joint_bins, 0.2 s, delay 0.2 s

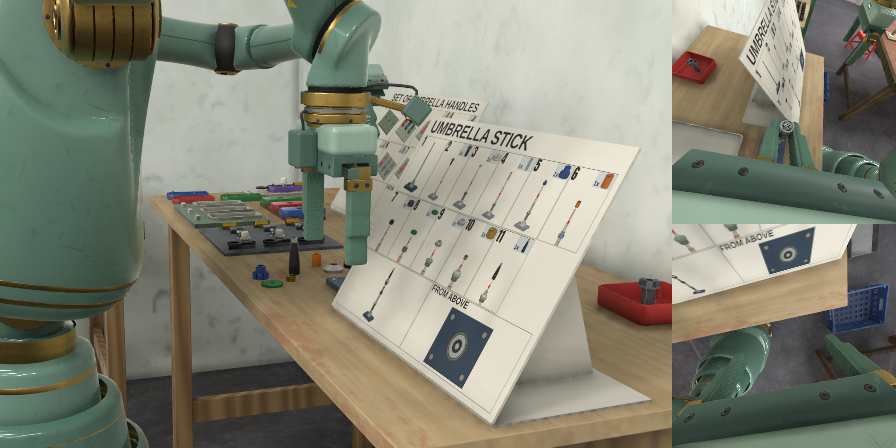R joints 13 130 -32 140 113 -49 46, 291 -407 161, 0 0 -100, 0 -100 0, 110. L joints 93 28 -82 106 -99 58 -33, 472 -62 237, 0 -74 -68, -100 0 0, 14. Torso joints 252. Base. Camera -28 -1226 353, 36 91 -19, 93 -36 1

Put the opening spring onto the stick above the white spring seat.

128 128 128 128 128 128 128 255 128 128 128 128 128 128 128 20 128 128 128 128
